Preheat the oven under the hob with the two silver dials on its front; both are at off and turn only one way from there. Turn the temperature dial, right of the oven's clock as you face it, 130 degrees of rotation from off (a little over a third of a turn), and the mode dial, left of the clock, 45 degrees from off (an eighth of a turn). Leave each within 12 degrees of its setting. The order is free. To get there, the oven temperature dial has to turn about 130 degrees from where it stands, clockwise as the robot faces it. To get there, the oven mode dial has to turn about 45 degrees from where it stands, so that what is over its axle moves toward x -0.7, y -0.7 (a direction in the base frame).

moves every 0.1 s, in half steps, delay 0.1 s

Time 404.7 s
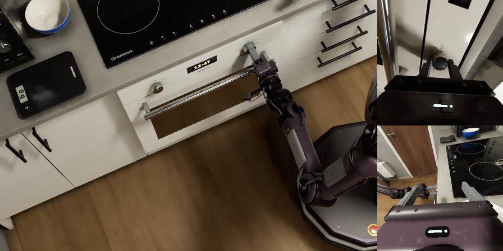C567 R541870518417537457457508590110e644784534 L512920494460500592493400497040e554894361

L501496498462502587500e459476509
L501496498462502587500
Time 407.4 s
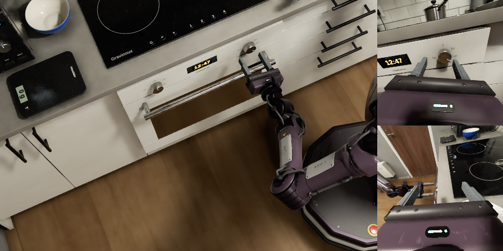C567 R541870518417537457457508590110e644784534 L511920483459505591589525538064e535879357

L413494441485496492500
L404492446485496492500
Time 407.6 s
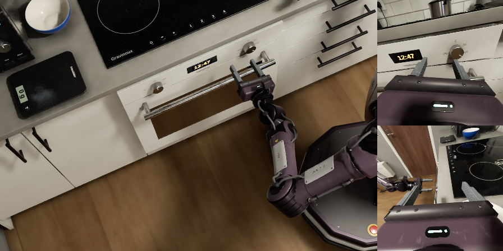C567 R541870518417537457457508590110e644784534 L502920477458511590589524538064e533874351

L403494450483496490500
L402492452483496490500
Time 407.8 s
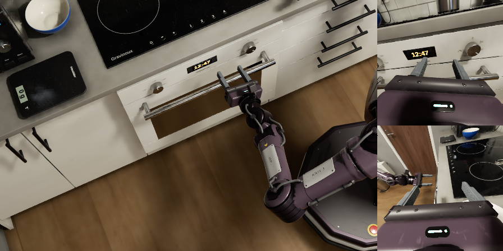C567 R541870518417537457457508590110e644784534 L491919471458518589589524538064e530868346

L402492454485496490500
L401494457485496490500
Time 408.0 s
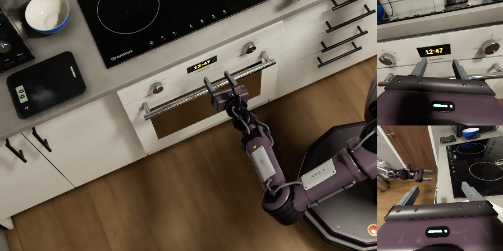C567 R541870518417537457457508590110e644784534 L480918466457525587590523538064e528863344

L400494459485496490500
L400494461485496490500
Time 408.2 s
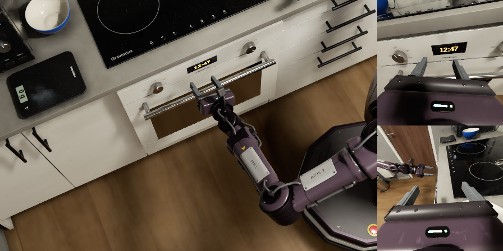C567 R541870518417537457457508590110e644784534 L469918462457532584590521538064e527859343

L401492463485496490500
L401492463483496490500
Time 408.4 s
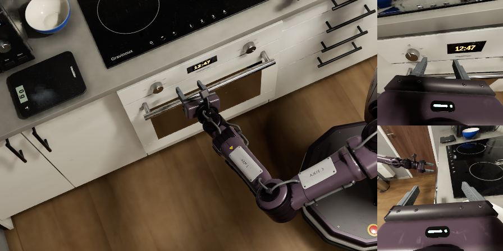C567 R541870518417537457457508590110e644784534 L457917457457538582590520538064e525856343

L410492469485496490500
L432494477490496492500
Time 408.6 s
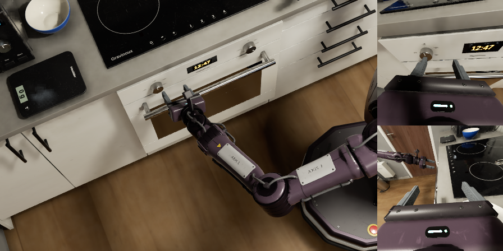C567 R541870518417537457457508590110e644784534 L446917454457545579590519539064e522853347

L459496488493498496500
L484496494
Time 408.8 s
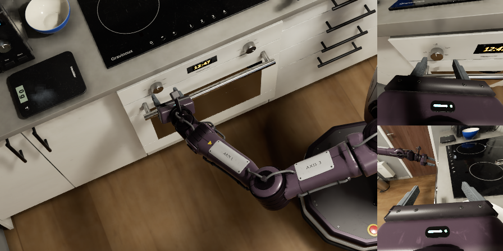C567 R541870518417537457457508590110e644784534 L439917452458549577591517539064e520851350

hold
hold
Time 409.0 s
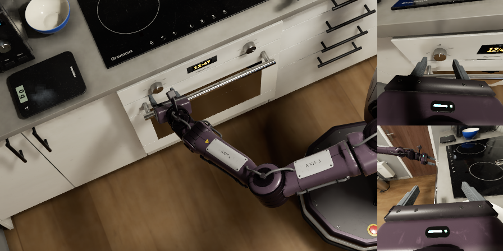C567 R541870518417537457457508590110e644784534 L438916452458550576591517539064e520850352

hold
hold
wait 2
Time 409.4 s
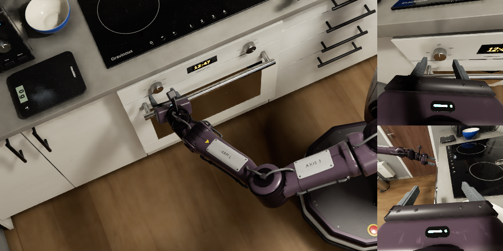C567 R541870518417537457457508590110e644784534 L438916452458550576590517539064e520850352

L504498499
hold
hold
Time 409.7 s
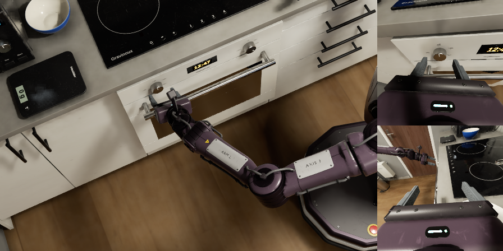C567 R541870518417537457457508590110e644784534 L438916452458550576591517539064e520850352

hold
L492510517
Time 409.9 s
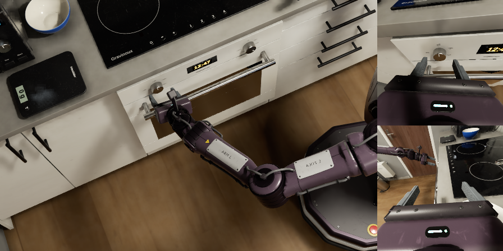C567 R541870518417537457457508590110e644784534 L438916452458550576590517539064e520850352

L484520533
L485522535
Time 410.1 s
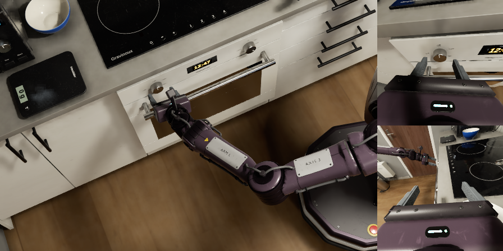C567 R541870518417537457457507590110e644784534 L437918454458549576591517539064e519851354

L486518525
L493508512
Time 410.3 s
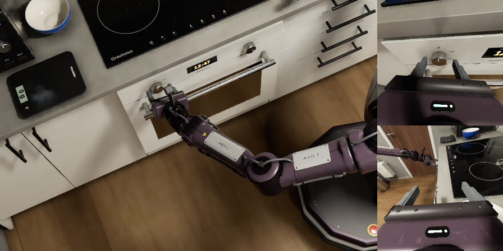C567 R541870518417537457457508590110e644784534 L435921458458550576591517539064e519853360

hold
hold
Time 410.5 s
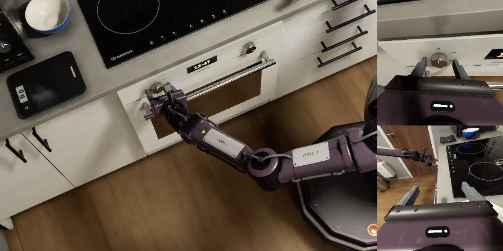C567 R541870518417537457457508590110e644784534 L434922459458550576591517539064e519854364

L503496497500498500460
hold
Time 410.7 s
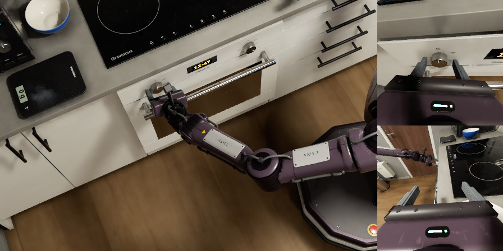C567 R541870518417537457457507590110e644784534 L434921459458550576590517539064e519854363

hold
hold
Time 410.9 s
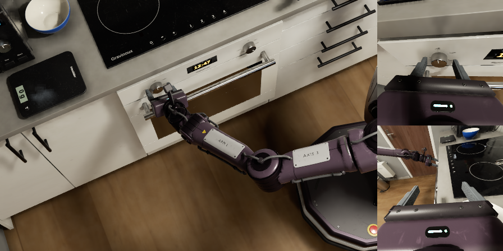C567 R541870518417537457457508590110e644784534 L434921459457550576590517539064e519854363

L501498498
hold
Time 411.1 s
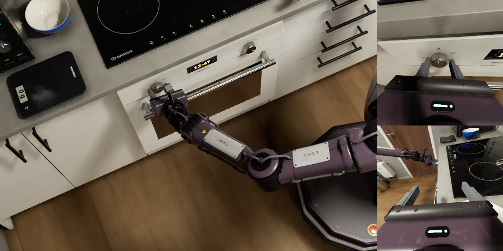C567 R541870518417537457457508590110e644784534 L434921459457550575590518540041e519854363

hold
hold
L506500500501502502500
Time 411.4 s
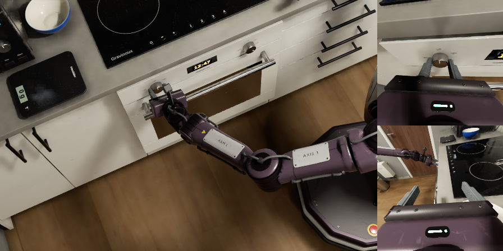C567 R541870518417537457457508590110e644784534 L434921459457550575590518540040e519854363

L504500501494502514500
L504500501489502528500
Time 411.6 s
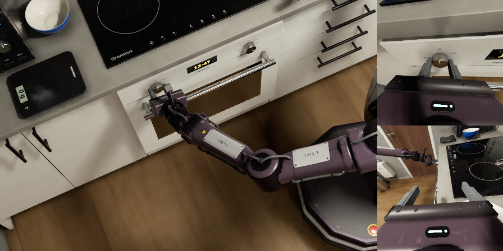C567 R541870518417537457457508590110e644784534 L434921459456549575590520540040e519854363

L504500499486502533500
L504500499484502533500
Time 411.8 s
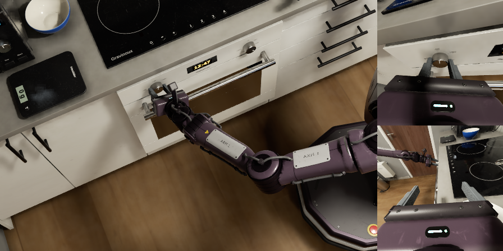C567 R541870518417537457457507590110e644784534 L434921459450547573587532538040e519854362

L504500501484502533500
L506500500484502533500
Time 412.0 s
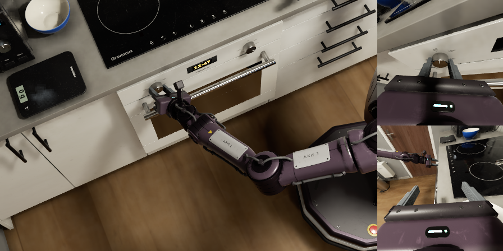C567 R541870518417537457457508590110e644784534 L434921459444544570581546536040e519854361

L506500500484502533500
L506500500486502533500
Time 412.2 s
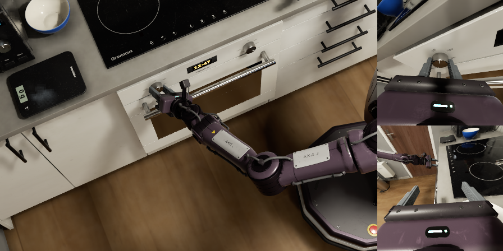C567 R541870518417537457457508590110e644784534 L434921459439541568575558533040e519854361

L506500500486502533500
L506500500486500533500
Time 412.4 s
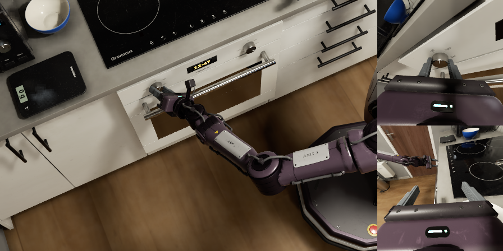C567 R541870518417537457457508590110e644784534 L433921459434536566567569529040e519855361

L506500500489500528500
L506500500493500519500
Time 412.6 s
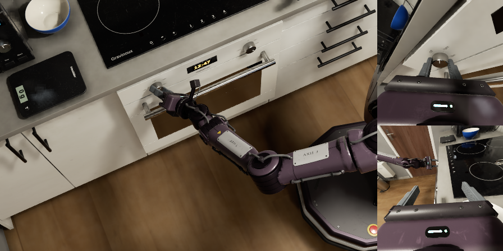C567 R541870518417537457457508590110e644784534 L433921459430532564558578525040e520856363

L507500502496500509500
hold
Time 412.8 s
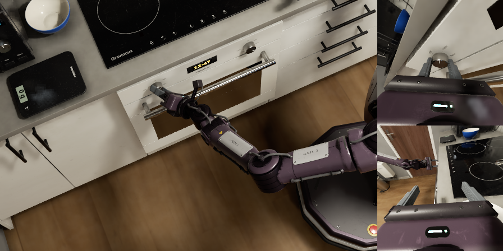C567 R541870518417537457457508590110e644784534 L433921459428529563553582523040e520857363

hold
hold
L502498499500500500500
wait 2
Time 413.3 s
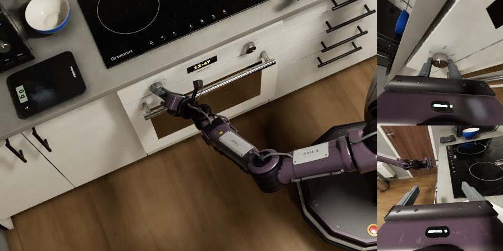C567 R541870518417537457457507590110e644784534 L433921459428529563552582523040e520857364

hold
L501498498
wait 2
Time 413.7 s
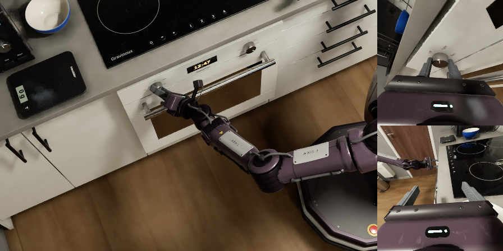C567 R541870518417537457457508590110e644784534 L433921459428529563552582523040e520857364

hold
L502498499500500500525
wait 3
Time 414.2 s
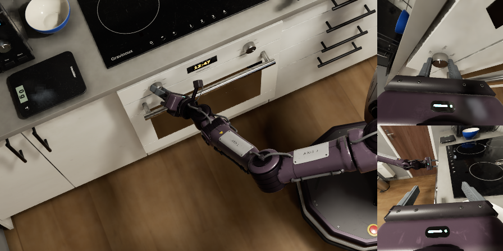C567 R541870518417537457457508590110e644784534 L433921459428529563552582523040e520857364

L501498498
hold
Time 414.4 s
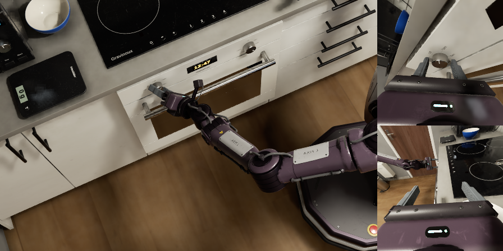C567 R541870518417537457457508590110e644784534 L434921459428529563553582523063e520857364

L504498491
L513500473
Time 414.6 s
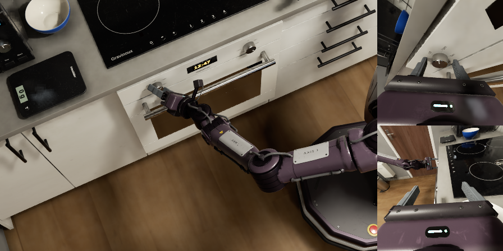C567 R541870518417537457457508590110e644784534 L434921459428529563553582523065e520857364

L528498457501500498500
L541490451501500489500
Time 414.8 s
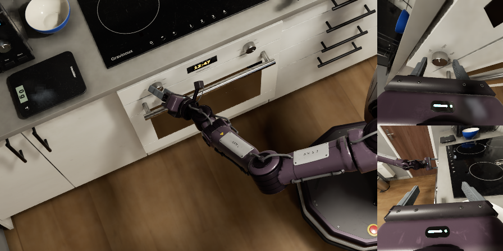C567 R541870518417537457457508590110e644784534 L435921457428529563553582523065e520857361

L549480451500498484500
L555474452500494479500
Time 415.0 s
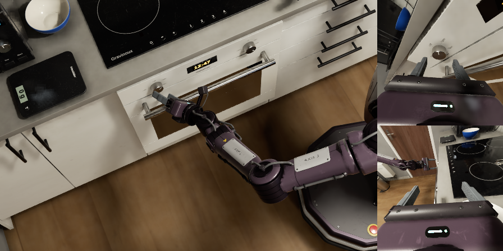C567 R541870518417537457457508590110e644784534 L439920451429531563556580523065e520854354

L557468451500494477500
L556462453500494477500
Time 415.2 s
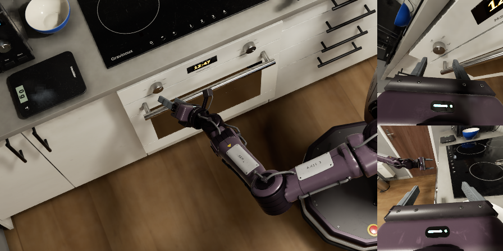C567 R541870518417537457457508590110e644784534 L445918446430537561561575524065e522850345

L550460457500494477500
L538466467499496482500
